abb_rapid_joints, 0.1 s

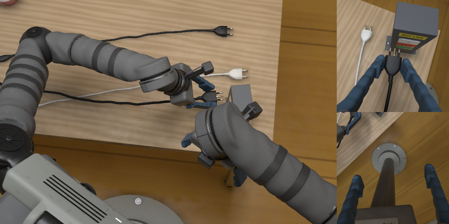R joints 113 33 -75 123 -103 127 -133, 327 -94 385, 0 0 -100, 6 -100 0, 124. L joints 52 38 -61 124 -159 96 0, 501 52 119, 39 -37 -84, -69 -72 -1, 33. Camera 104 -200 1556, 20 20 -96, 66 -75 -3
T_ROB_R: MoveAbsJ [113.3,33.4,-74.6,123.0,-102.6,126.9,-132.7], vmax, fine, tool0;
T_ROB_R: g_MoveTo 124.0;
T_ROB_L: MoveAbsJ [51.9,37.9,-61.4,123.7,-159.0,95.7,0.2], vmax, fine, tool0;
T_ROB_L: g_MoveTo 32.7;

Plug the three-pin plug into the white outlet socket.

T_ROB_L: MoveAbsJ [55.9,36.3,-66.7,125.1,-159.6,95.6,6.4], vmax, fine, tool0;
T_ROB_L: g_MoveTo 0.0;
